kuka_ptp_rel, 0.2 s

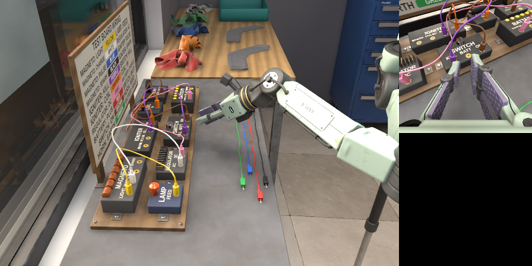R joints -76 88 84 138 124 52 -46, 729 -43 94, 74 -35 -57, -45 -89 -3, 18. Torso joints 607. Base. Camera 697 854 594, 5 -85 -52, -100 -4 -2

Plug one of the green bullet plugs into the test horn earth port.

PTP_REL {A1 0.96, A2 2.96, A3 -1.04, A4 -0.38, A5 -8.69, A6 -2.35, A7 7.68}
